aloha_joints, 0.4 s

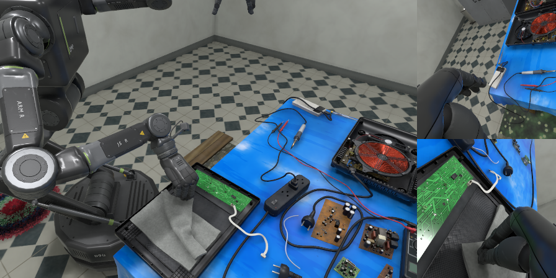R joints 19 55 -38 111 11 -91 81, 410 -403 38, -9 -16 -98, 71 -70 5, 0, tips 12 43 125, 18 50 125, 6 46 68, -9 40 58, -21 40 53. L joints 95 1 -49 66 40 -104 45, 600 -4 447, -1 0 -100, -100 0 1, 96, tips 15 12 123, 21 -106 124, 4 -106 125, -13 -107 122, -28 -104 102. Torso joints 266. Camera 428 -914 667, 8 77 -63, 99 -10 0
[1.656, 0.017, -0.855, 1.157, 0.696, -1.823, 0.784, 1.00, 0.015, 0.012, 0.123, 0.021, -0.106, 0.124, 0.004, -0.106, 0.125, -0.013, -0.107, 0.122, -0.028, -0.104, 0.102, 0.336, 0.960, -0.666, 1.943, 0.192, -1.593, 1.410, 0.00, 0.012, 0.043, 0.125, 0.018, 0.050, 0.125, 0.006, 0.046, 0.068, -0.009, 0.040, 0.058, -0.021, 0.040, 0.053, 0.266]

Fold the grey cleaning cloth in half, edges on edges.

[1.656, 0.018, -0.856, 1.157, 0.695, -1.823, 0.784, 1.00, 0.015, 0.012, 0.123, 0.021, -0.106, 0.124, 0.004, -0.106, 0.125, -0.013, -0.107, 0.122, -0.028, -0.104, 0.102, 0.345, 0.973, -0.651, 1.970, 0.213, -1.621, 1.400, 0.00, 0.015, 0.043, 0.124, 0.017, 0.050, 0.125, 0.006, 0.045, 0.065, -0.011, 0.043, 0.058, -0.021, 0.042, 0.053, 0.266]
